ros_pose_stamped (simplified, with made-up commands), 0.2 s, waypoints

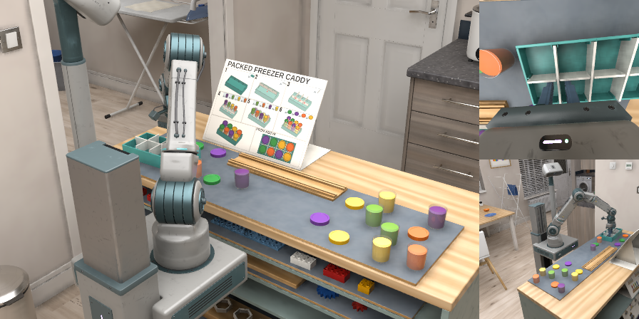R 430 375 56, 0 -1 -100, -7 100 -1, 22. Base. Camera -840 -947 910, 69 57 -44, 63 -78 -2
pose: {position: {x: 0.4303, y: 0.3747, z: 0.0556}, orientation: {x: 0.037, y: -0.999, z: 0.005, w: 0.002}}
gripper: {position: 0.0220}
base: {forward: 0.0000, left: 0.0000, turn_left: 0.000}

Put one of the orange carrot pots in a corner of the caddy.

pose: {position: {x: 0.4304, y: 0.3749, z: 0.0684}, orientation: {x: 0.038, y: -0.999, z: 0.007, w: 0.001}}
base: {forward: 0.0002, left: 0.0000, turn_left: 0.000}
